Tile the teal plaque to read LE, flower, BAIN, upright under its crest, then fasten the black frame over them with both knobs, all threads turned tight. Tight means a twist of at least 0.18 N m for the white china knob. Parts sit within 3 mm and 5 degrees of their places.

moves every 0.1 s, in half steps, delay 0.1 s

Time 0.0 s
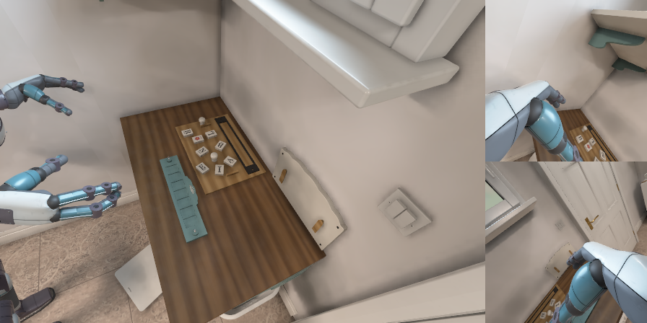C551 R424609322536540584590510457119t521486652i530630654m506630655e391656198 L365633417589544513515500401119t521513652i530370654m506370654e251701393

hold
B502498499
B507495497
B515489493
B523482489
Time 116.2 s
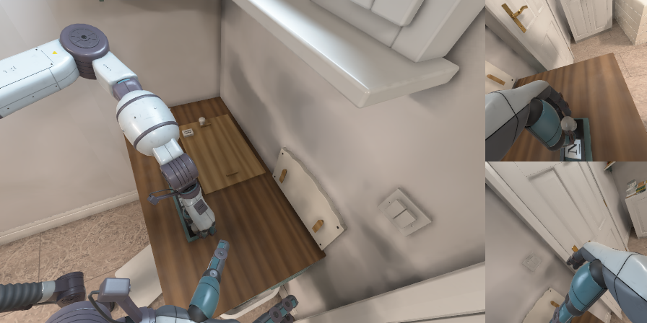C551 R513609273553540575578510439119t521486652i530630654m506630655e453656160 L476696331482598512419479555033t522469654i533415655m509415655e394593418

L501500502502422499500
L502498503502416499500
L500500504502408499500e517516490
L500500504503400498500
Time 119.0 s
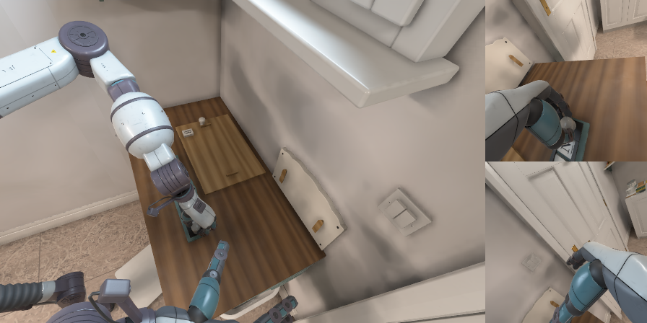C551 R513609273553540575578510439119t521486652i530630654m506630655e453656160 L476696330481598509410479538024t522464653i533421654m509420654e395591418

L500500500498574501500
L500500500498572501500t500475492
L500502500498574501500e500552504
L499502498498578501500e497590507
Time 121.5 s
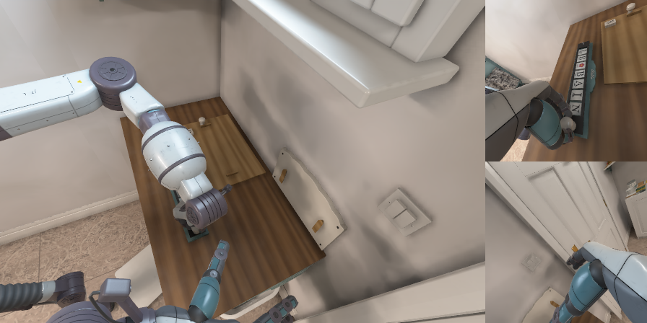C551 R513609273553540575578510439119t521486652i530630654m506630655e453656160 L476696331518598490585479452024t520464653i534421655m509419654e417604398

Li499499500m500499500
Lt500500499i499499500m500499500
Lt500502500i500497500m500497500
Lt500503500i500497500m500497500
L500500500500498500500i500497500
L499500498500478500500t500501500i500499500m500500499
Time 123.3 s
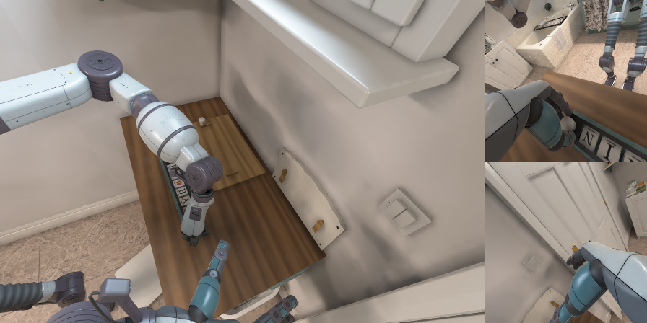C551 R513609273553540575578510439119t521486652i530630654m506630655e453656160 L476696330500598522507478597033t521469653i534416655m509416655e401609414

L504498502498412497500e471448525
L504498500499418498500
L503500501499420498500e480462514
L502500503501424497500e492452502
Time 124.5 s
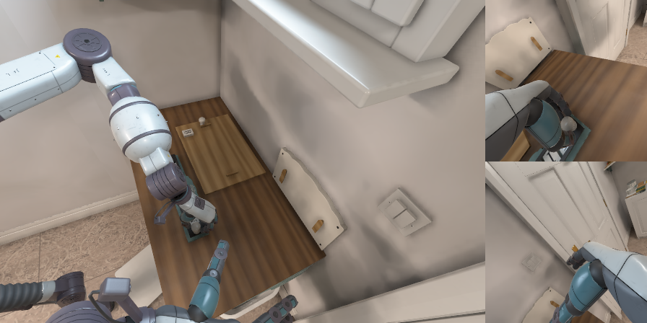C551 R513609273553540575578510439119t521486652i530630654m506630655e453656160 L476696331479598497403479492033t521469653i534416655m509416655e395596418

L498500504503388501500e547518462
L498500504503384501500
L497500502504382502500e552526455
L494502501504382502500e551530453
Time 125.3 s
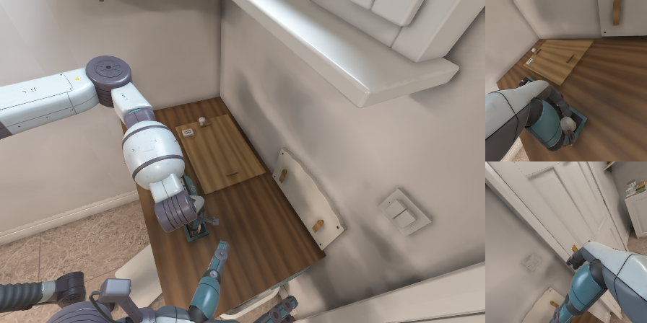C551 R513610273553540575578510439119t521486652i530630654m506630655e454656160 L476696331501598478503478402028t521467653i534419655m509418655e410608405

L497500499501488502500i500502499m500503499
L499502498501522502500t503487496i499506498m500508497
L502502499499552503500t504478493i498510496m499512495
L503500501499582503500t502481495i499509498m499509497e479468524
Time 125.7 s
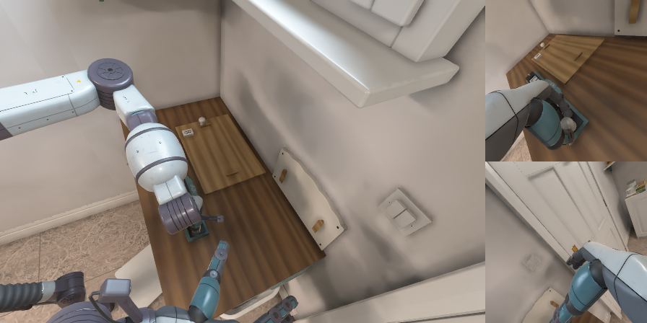C551 R513610273553540575578510439119t521486652i530630654m506630655e453656160 L476696331501598479505479402025t522465653i534420654m509420654e412609404

L504500500498604501500t501484496i499508498
L504500500499616498500t501481495i499509498m500509497e458462542
L503500498497618499500t501478494i498510497m500510496e451464546
L501500497497618499500t502476492i498511496m500511495
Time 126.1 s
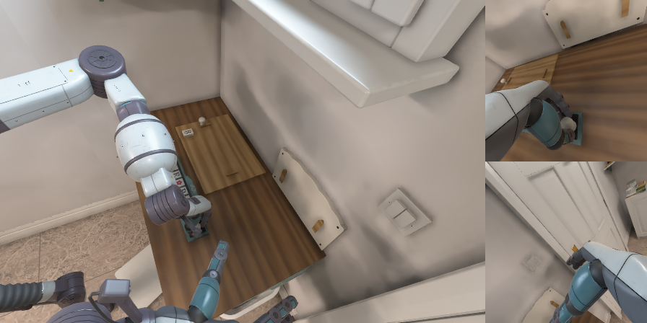C551 R513609273553540575578510439119t521486652i530630654m506630655e453656160 L476696331487598484440479423024t522465653i534421655m509420654e406603409

L501502497497618499500e449476543
L501502497497614499500
L501500497497608499500e468468521
L499500498497596499500e478462513
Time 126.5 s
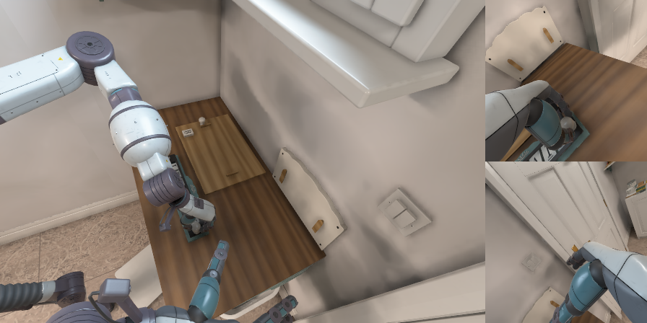C551 R513609273553540575578510439119t521486652i530630654m506630655e454656160 L476696331479598499403479490023t523464653i534421654m509420654e398597416

L499500498497586499500
L499500498497580502500e493482504
L500500500497576502500t500477493
L499500498498574501500e502498499
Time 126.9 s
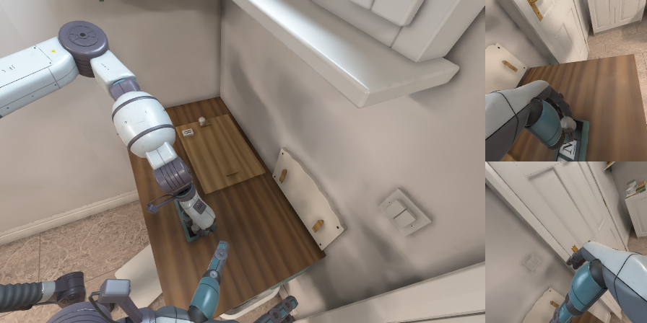C551 R513610273553540575578510439119t521486652i530630654m506630655e453656160 L476696331482598511414479547023t523464653i534420654m509420654e395591418

L499500498497572499500
L499500498498572501500e503536501
L499500498498576501500e497580507
L497502499499580503500e501592502
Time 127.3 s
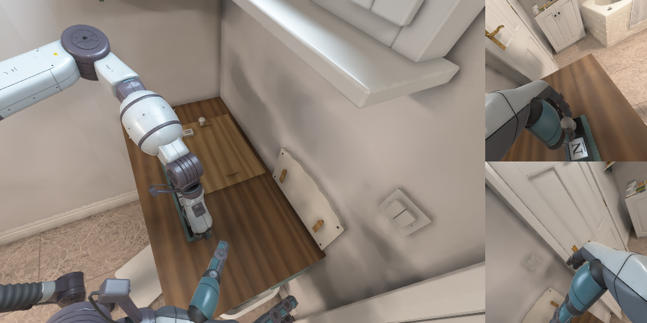C551 R513609273553540575578510439119t521486652i530630654m506630655e454656160 L476696330489598518448479583023t523464653i534420654m509420654e395594418

L497502502498584504500
L498502501499590503500
L498500501498598501500t499478493e539528467
L497500502498608501500
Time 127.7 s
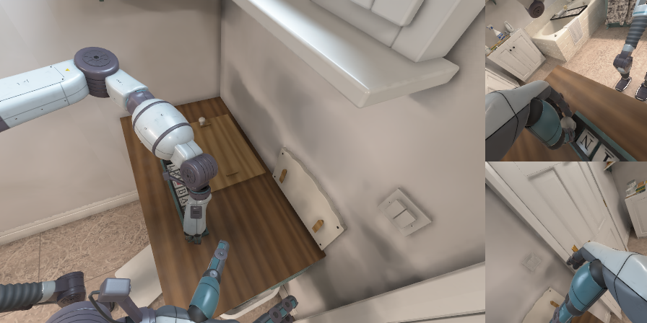C551 R513609273553540575578510439119t521486652i530630654m506630655e453656160 L476696331501598521504479598023t523464653i534420654m509420654e397608416

L497500502499614503500e552510455
L497500502501616502500
L499500503501618502500e553494449
L499500503501618502500
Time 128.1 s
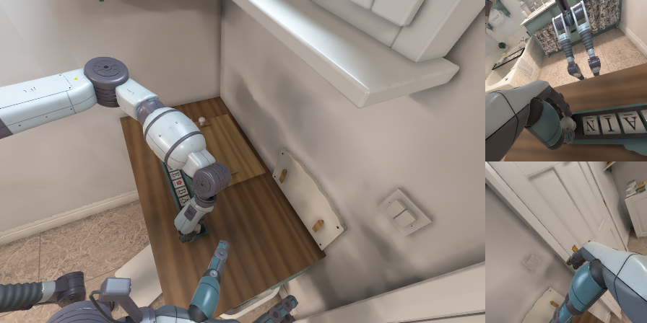C551 R513609273553540575578510439119t521486652i530630654m506630655e454656160 L476696331518598511578479558023t522463653i534420654m509420654e408611407

L499500503502618503500e543482455
L500500504503618501500e537478461
L500500504503614501500
L499500503503596501500e520478479
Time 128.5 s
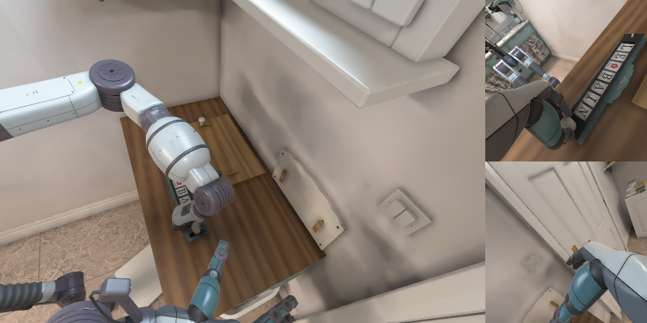C551 R513610273553540575578510439119t521486652i530630654m506630655e454656160 L476696331521598497597478492023t522463653i534420654m509420654e414608401

L501500502503570501500
L501498502503538501500
hold
L500500500
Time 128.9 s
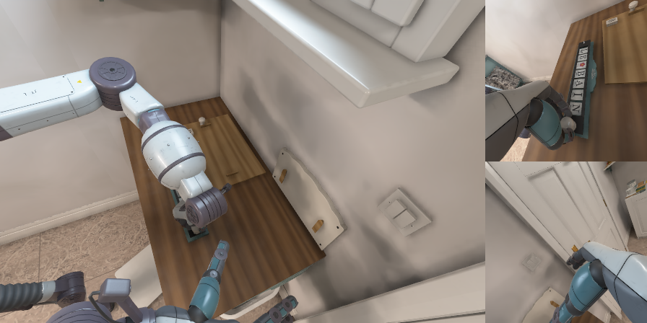C551 R513609273553540575578510439119t521486652i530630654m506630655e454656160 L476696331518598489586479453023t522463653i534420654m509420654e417605398

L500500500501500502500t498485495i499509498m500508497
Lt498486496i499508498
hold
hold
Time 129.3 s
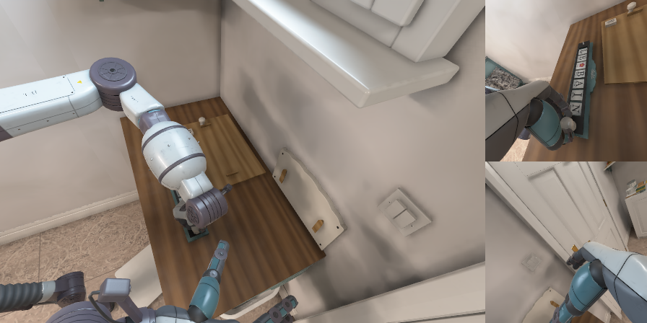C551 R513609273553540575578510439119t521486652i530630654m506630655e454656160 L476696331518598490586479453024t521464653i534421654m509419654e417605398

Lt500493498i499503499m500504499
Lt501500500i500499500m500501500
Lt500501500m500499500
hold
L500500500t500501500i500499500m500499500
Lt500501500i500498500m500498500
Lt500502500i500498500
hold
L500500500500484500500i500499500
L499500498500460500500i500499500e494506506
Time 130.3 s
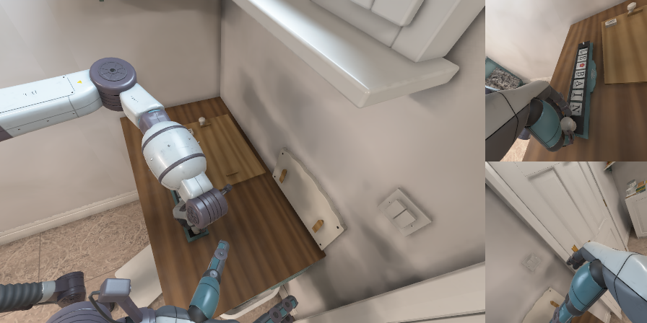C551 R513609273553540575578510439119t521486652i530630654m506630655e454656160 L476696331518598490586480453031t521468653i534417655m509416655e417605398

L498500497502430499500
L500500496502404499500i499499500m500499500e484518517
L500502496500388500500
L501500497499382498500e466518537
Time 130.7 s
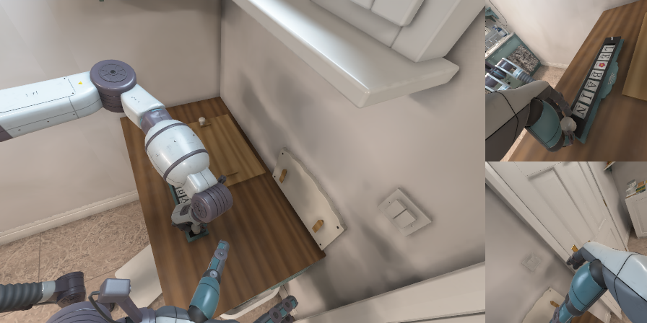C551 R513610273553540575578510439119t521486652i530630654m506630655e453656160 L476696330521598499598479493032t521468653i534416655m509416655e415608399

L501502497499382498500
L503498498499382498500e455506546
L503500498497382499500
L504500500499382498500e447492548
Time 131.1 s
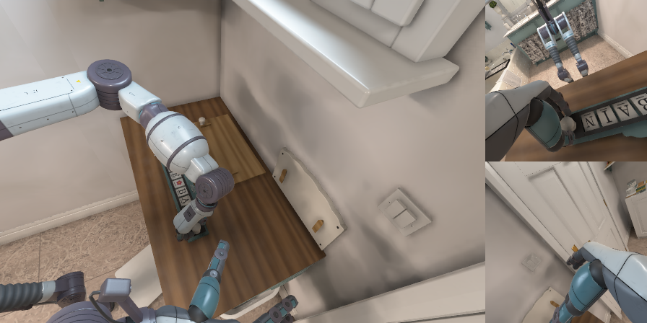C551 R513610273553540575578510439119t521486652i530630654m506630655e454656160 L476696330515598515572478566032t521468653i533416655m509415655e408611407

L503500501499388498500
L504498500499394498500e454478540
L503500501498402497500e461466533
L504498500498410497500e471450525
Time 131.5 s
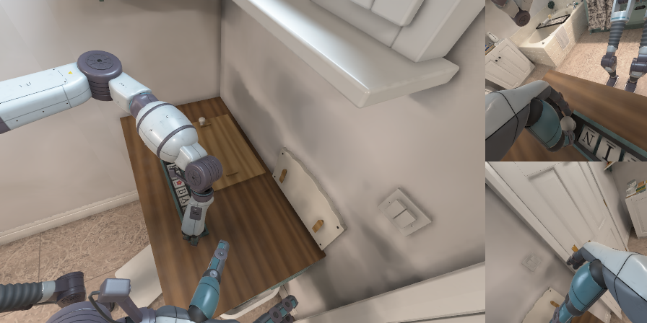C551 R513609273553540575578510439119t521486652i530630654m506630655e453656160 L476696331500598522504478597032t521468653i533416655m509415655e399609415

L503498501498416497500
L501500502499420498500
L502500503501422497500e490456506
L502498503501426497500e499452498
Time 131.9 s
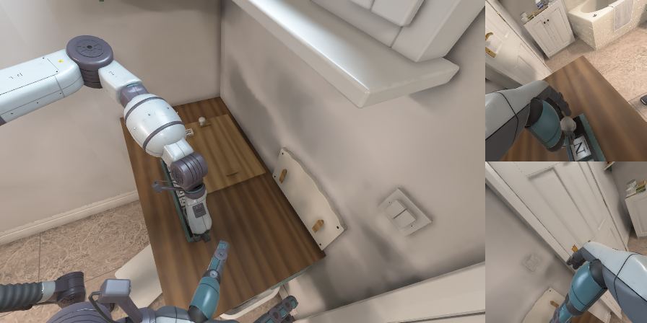C551 R513610273553540575578510439119t521486652i530630654m506630655e453656160 L476696331488598518447478582032t521468653i533416655m509415655e394600419

L503498501501426497500
L501500502501424497500
L501500502502422499500e502504499
L499500503502420499500
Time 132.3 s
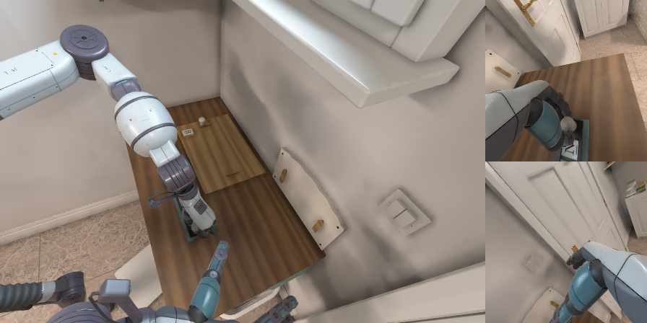C551 R513609273553540575578510439119t521486652i530630654m506630655e454656160 L476696331481598509413479545032t521468653i533416655m509415655e394594419

L499500503502414499500e512514493
L500502504502408499500
L499500503502398499500e532518476
L499500503503388501500
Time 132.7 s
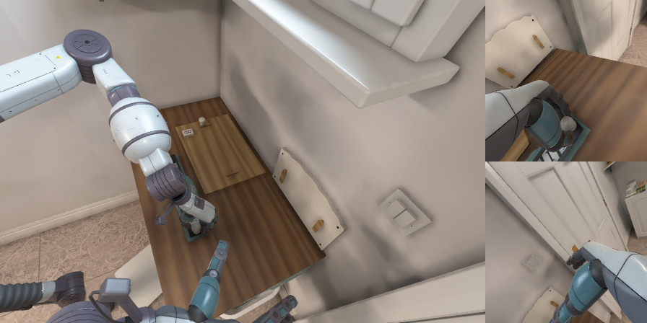C551 R513610273553540575578510439119t521486652i530630654m506630655e453656160 L476696331479598497403479488032t521468653i533416655m509415655e396597418

L499498503504384500500e553520456
L495502503505382501500
L497498502504382500500e553526452
L494500501504384502500m500501500
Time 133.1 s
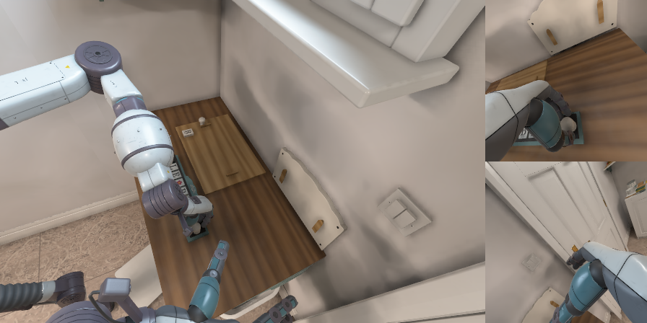C551 R513610273553540575578510439119t521486652i530630654m506630655e454656160 L476696331488598482440479423032t521468653i533416655m509415655e404602411

L496498500504398502500t501497501i500504500m500504500e537532461
L496502500504418502500t501494501i500505500m500505500
L499500498503448501500t500496500i500505500m500505500
Lt500501500i500505500m500501500
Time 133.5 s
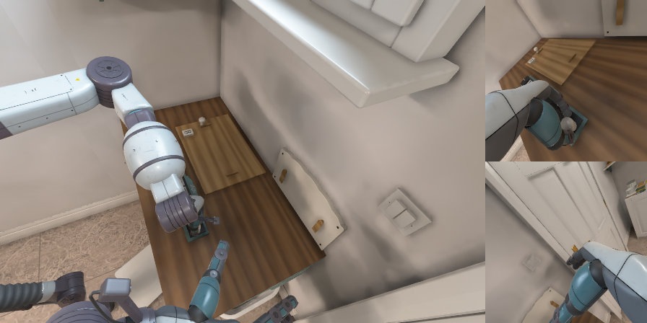C551 R513609273553540575578510439119t521486652i530630654m506630655e453656160 L476696331502598479505479402028t521466654i533419655m509418655e411609404

L500502500501514502500t501496499i500501500m500502499
L502502499499544503500t502485496i499505498m500506497e494480509
L502502499499576503500t503476493i499509497m500510496
L504502500498602501500t503472491i498512496m499512495e470462532
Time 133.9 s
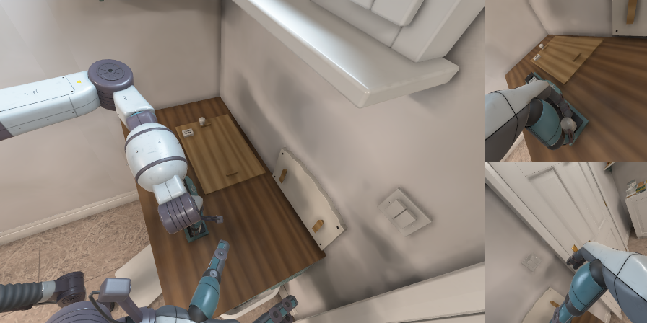C551 R513610273553540575578510439119t521486652i530630654m506630655e453656160 L476696331501598479503479402025t521466653i534420655m509420654e411609404

L504500500498618501500
L503502498497622499500t503474492e452464545
L502502499497620499500
L502502499497618499500e449474543
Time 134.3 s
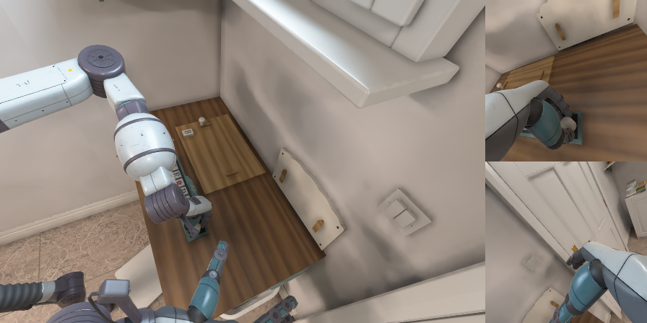C551 R513609273553540575578510439119t521486652i530630654m506630655e453656160 L476696331485598485435479427023t521464653i533421654m508420654e404602411

L502502499497612499500
L499502498497604499500e464476526
L499502498497596499500
L500502500497588499500e485466509
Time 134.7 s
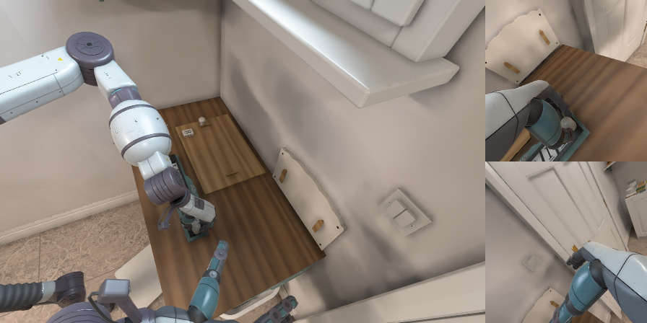C551 R513609273553540575578510439119t521486652i530630654m506630655e453656160 L476696331478598500403478494023t522463653i533421654m508420654e396597417

L500502500497580499500e494466501
L500502500497576499500
L500502500497574502500t501475492
L500502500497574502500
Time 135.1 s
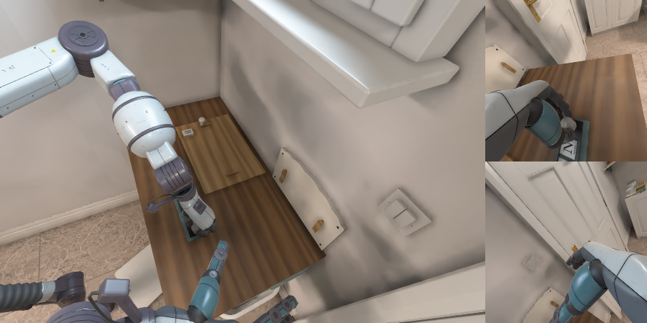C551 R513609273553540575578510439119t521486652i530630654m506630655e453656160 L476696330482598512415479549023t522463653i533420654m508420654e395591418

L500502500498574501500
L499502498498576501500e497572507
L499502498498580501500e494618506
L498502501497586502500e496624500
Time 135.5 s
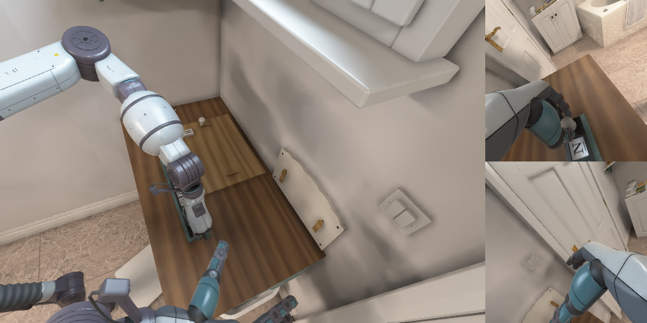C551 R513609273553540575578510439119t521486652i530630654m506630655e453656160 L476696330490598519451478584023t522464653i533421654m508420654e395597418

L497502502498592501500
L497502499498600501500
L496502500499608503500t499476492i499513496m500511496
L497502502499616503500e552510455
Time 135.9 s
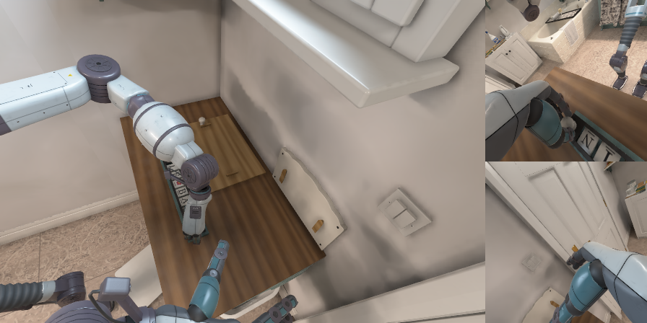C551 R513609273553540575578510439119t521486652i530630654m506630655e454656160 L476696331503598521510479597022t524463653i533419655m508420654e398614416

L497502502499620503500
L497502502501622502500e557494447
L498502504501610502500
L499502503502590503500e537486464
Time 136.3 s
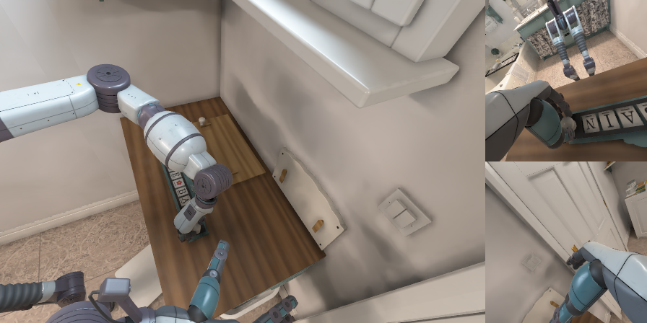C551 R513609273553540575578510439119t521486652i530630654m506630655e453656160 L476696331519598510583478551022t523463653i534420654m508420654e409615405

L499502503502560503500
L499502503502530503500t495476492i498514496
L499502503501510502500
hold
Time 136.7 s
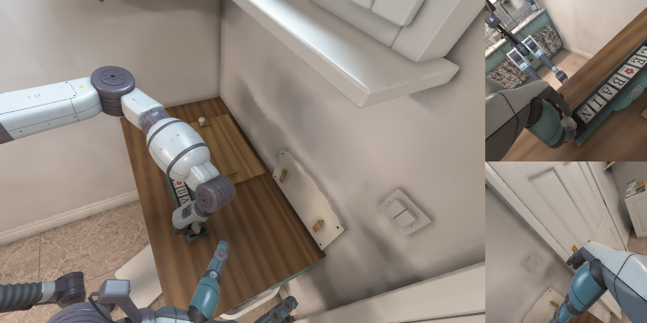C551 R513609273553540575578510439119t521486652i530630654m506630655e453656160 L476696330521598504596479520022t526463653i534420654m508422654e412614402

Lt492477492
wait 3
Lt491477492
hold
hold
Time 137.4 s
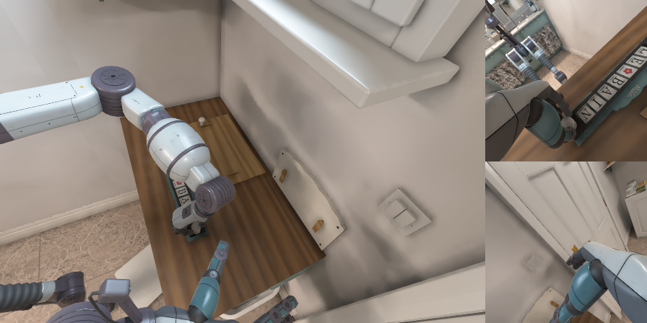C551 R513609273553540575578510439119t521486652i530630654m506630655e453656160 L476696330521598504596479519022t526462653i534420654m508421654e412614402

Lt490477492m501510496
hold
hold
L499502503498528501500t489477492
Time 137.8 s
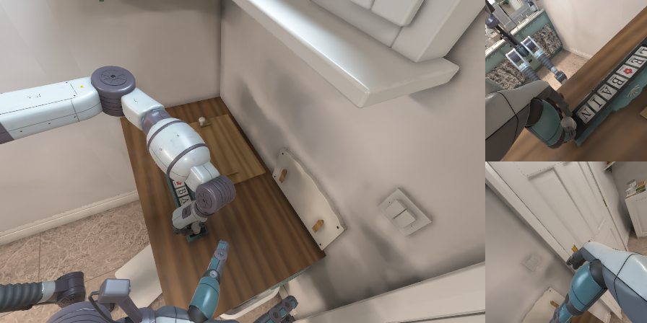C551 R513609273553540575578510439119t521486652i530630654m506630655e453656160 L476696330521598504596479519022t525463653i534420654m508421654e412614402

L500504504498552501500e513490487
L499504503501544502500
L499504503501520502500
L501504502501506502500
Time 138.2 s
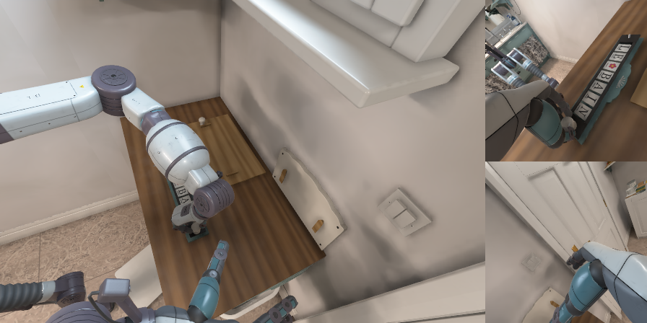C551 R513609273553540575578510439119t521486652i530630654m506630655e454656160 L476696331521598499598479498021t525462653i534420654m508421654e414612401

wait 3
Lt495484495i498510497m501507497
Lt497494498i499503499m500503499
Lt499500500i500499500m500499500
Lt499501500
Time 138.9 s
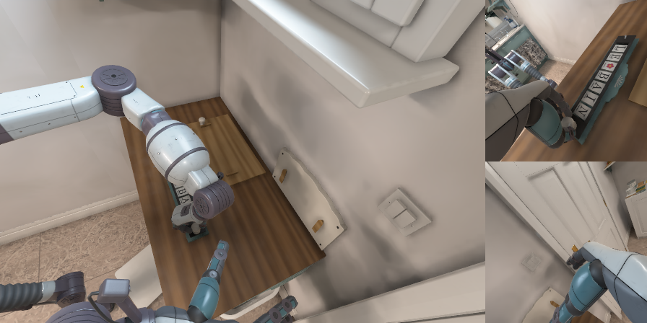C551 R513609273553540575578510439119t521486652i530630654m506630655e454656160 L476696331521598499598479496022t525463653i534420654m508421654e414612400

Lm500499500
Lt499501500i500499500m500499500
Lt499503500i500497500m500497500
L500504500t498507500i500493500m501493500
Lt497511500i500492500m501490500
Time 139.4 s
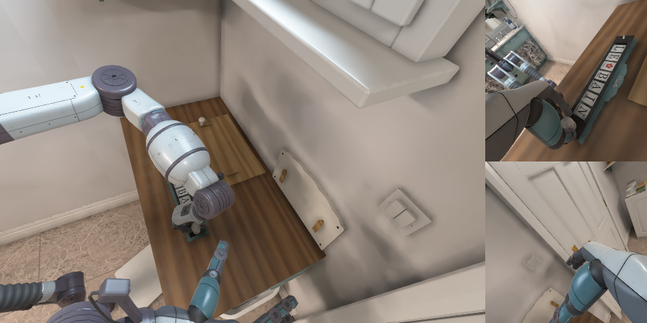C551 R513609273553540575578510439119t521486652i530630654m506630655e454656160 L476696331521598499598479495027t525465653i534417655m508418654e414612400

Lt497507500i500495500m501493500
Lt498503500m501497500
hold
Lm500501500
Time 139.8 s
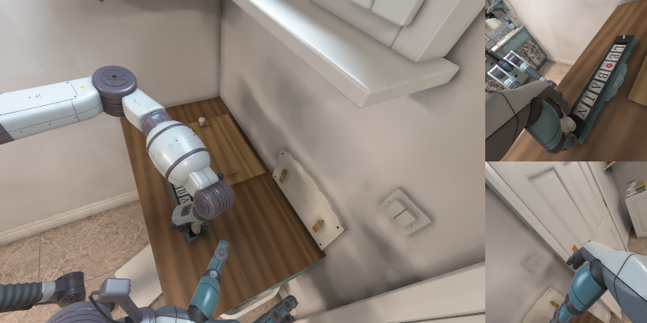C551 R513609273553540575578510439119t521486652i530630654m506630655e454656160 L476697331520598499598480495044t522474653i534410655m509409654e414612400

L500498500
L500496500
L500490500
L500482500
L500472500
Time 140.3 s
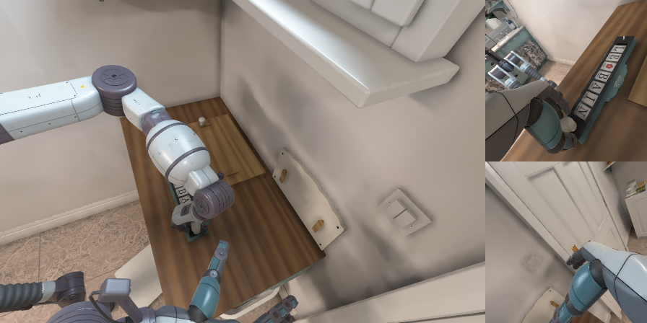C551 R513609273553540575578510439119t521486652i530630654m506630655e454656160 L476695331520598499598480495044t522474653i534410655m509410654e414612400

L500466504
L498464527500498500500
L496466551500492500500e470476535
L494474583500480500500e454480548
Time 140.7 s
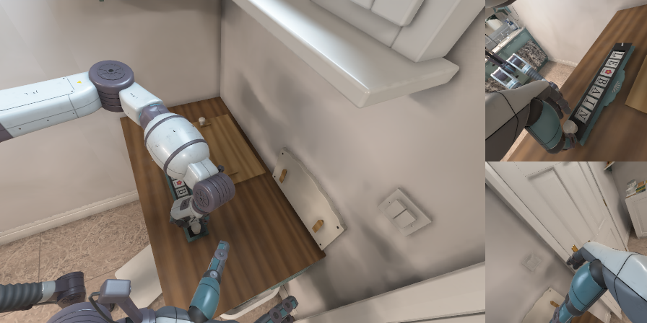C551 R513610273553540575578510439119t521486652i530630654m506630655e454656160 L475688334521598499598479496044t522474653i534410655m509410654e413609402

L492486603500472500500e444488555
L493496616500466500500e438496556
L493500616500464500500e437498554
L492500615500464500500e438500549
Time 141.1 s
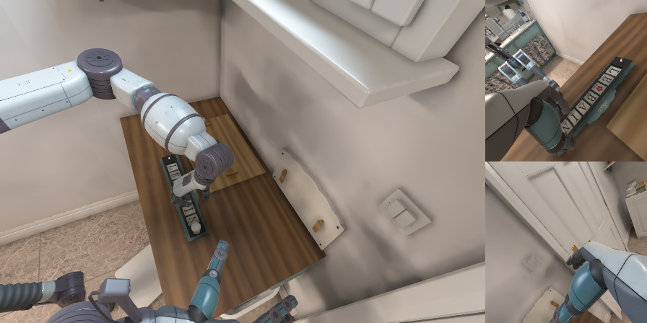C551 R513609273553540575578510439119t521486652i530630654m506630655e453656160 L474686355521598503597479515044t522474653i534410655m509410654e402606412

L492500615500464500500e442500544
L494496614500464500500e442496540
L490504616501464502500e446502535
L492500615502464499500e447500532
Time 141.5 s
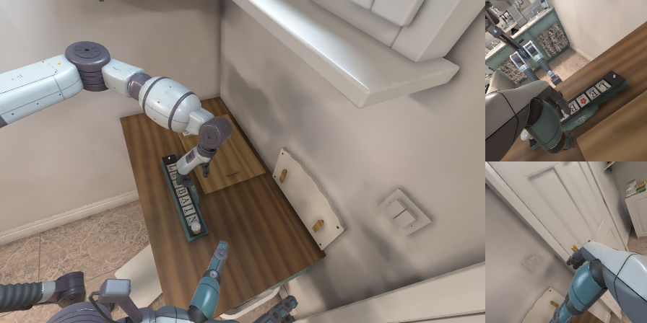C551 R513610273553540575578510439119t521486652i530630654m506630655e454656160 L472686378519598508590480539044t522474653i534410655m509410654e390606422

L492502615502464499500e454500528
L492500615502462499500e454500525
L493500616501462502500e465502519
L495498615500464500500e470502516
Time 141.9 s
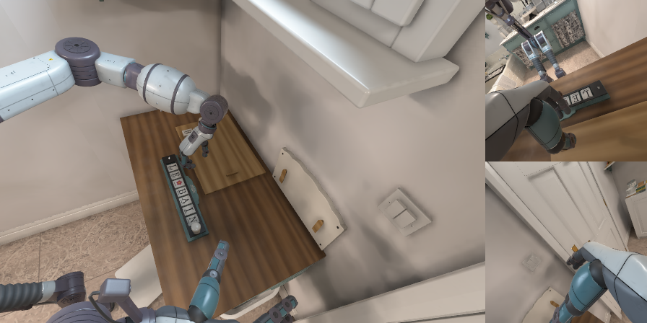C551 R513609273553540575578510439119t521486652i530630654m506630655e453656160 L471685404515598513574480564044t522474653i534410655m509410654e379606428

L494502614502464499500e472502515
L494500614502464499500e477502512
L492500615502464499500e482504509
L493498616502464499500e487504506
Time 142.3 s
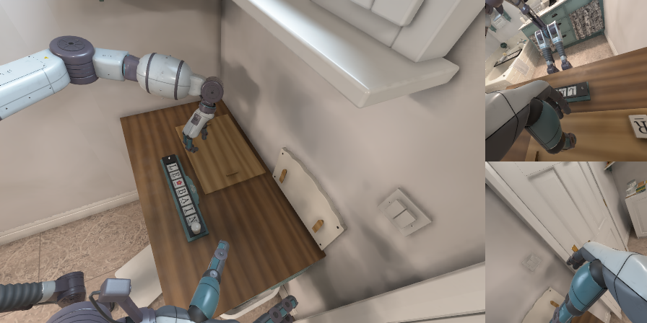C551 R513609273553540575578510439119t521486652i530630654m506630655e454656160 L469686425512598516559480579044t522474653i534410655m509410654e375607430

L493500616503464501500e496504500
L495500615503464501500e505504497
L496498614502464499500e510504494
L495500615503464498500e518508491
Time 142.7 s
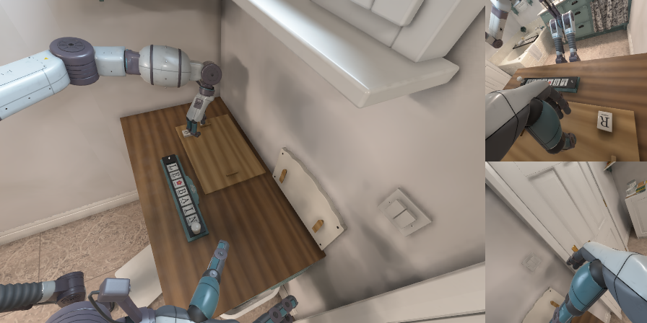C551 R513609273553540575578510439119t521486652i530630654m506630655e453656160 L468686448507598518537480591044t522474653i534410655m509410654e374608430

L494502614503466498500e533512485
L495516601503472501500e550518470
L498532585503478501500
L499544561503486501500
